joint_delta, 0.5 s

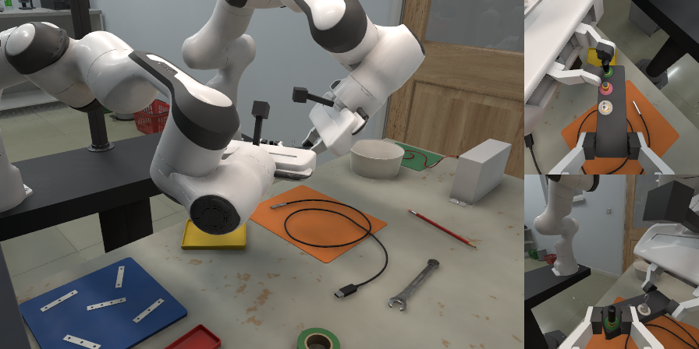R joints -139 -72 134 56 124 122 65, 664 85 195, -57 82 1, 82 57 0, 18. L joints 6 37 1 80 35 85 54, 698 164 184, -36 -53 -77, -83 55 1, 32. Camera 1263 -412 499, -71 56 -43, 62 79 2

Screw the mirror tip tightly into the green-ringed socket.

R500500500501500500500482 L500499500502501499500468
